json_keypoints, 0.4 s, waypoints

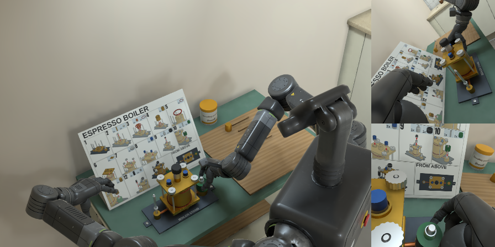R 454 -147 61, 31 29 -91, 67 -74 0, 22, tips 15 21 124, 15 72 126, 7 45 63, -10 42 56, -22 42 51. L 596 194 208, -3 -28 -96, 10 95 -28, 96, tips 15 12 123, 21 -106 124, 4 -106 125, -13 -107 122, -28 -104 102. Base. Camera -147 727 1281, 45 -60 -66, -83 -56 -6
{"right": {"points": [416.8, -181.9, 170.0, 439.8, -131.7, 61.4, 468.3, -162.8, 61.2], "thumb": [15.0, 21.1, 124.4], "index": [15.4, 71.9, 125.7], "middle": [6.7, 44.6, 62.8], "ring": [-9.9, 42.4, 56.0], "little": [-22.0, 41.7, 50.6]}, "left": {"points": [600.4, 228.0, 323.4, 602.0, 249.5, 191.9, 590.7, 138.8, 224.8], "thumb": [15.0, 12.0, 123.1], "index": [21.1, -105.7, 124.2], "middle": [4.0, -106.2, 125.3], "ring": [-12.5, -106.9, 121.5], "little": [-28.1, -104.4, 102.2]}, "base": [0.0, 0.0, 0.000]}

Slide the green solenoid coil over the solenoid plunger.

{"right": {"points": [417.5, -182.0, 169.9, 440.2, -131.4, 61.3, 469.2, -163.1, 61.1], "thumb": [15.0, 19.8, 124.5], "index": [15.2, 73.0, 125.7], "ring": [-10.0, 42.6, 55.8], "little": [-21.8, 41.7, 50.5]}, "left": {"points": [600.3, 227.9, 323.4, 601.9, 249.5, 191.9, 590.6, 138.8, 224.7]}}
